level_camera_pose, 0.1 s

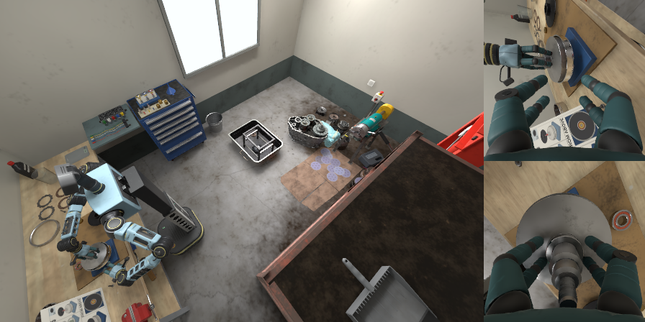R -1103 1340 116, -1 98 -19, -100 -2 -9, 59, tips 19 -37 131, 19 38 131, -19 38 131, -19 -36 131. L -902 1305 44, -83 48 30, 46 88 -13, 48, tips 19 32 131, 19 -32 131, -19 -32 131, -19 32 131. Base. Camera 2365, -4 84 54, 100 5 0
R224835279499598481400498491059t500500500i500500500m500500500r500500500 L275826261417548530546588487048t500500500i500500500m500500500r500500500 B500500500

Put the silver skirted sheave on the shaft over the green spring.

R224835279499598482400498492059m500501500r500498500 L275826261417548529546588487047t500501499r500500499
